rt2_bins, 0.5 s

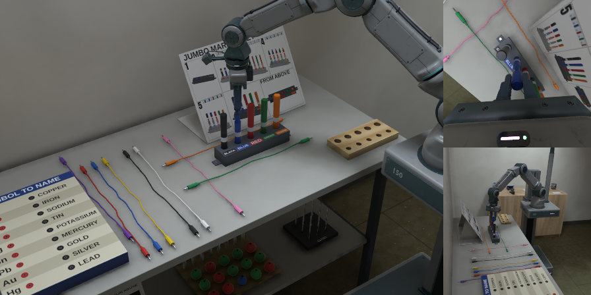R 393 -514 185, 0 1 -100, -49 -87 -1, 20. Base. Camera 1178 728 1055, -41 -71 -58, -85 52 -2

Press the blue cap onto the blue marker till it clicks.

0 129 129 102 128 128 128 255 128 128 128
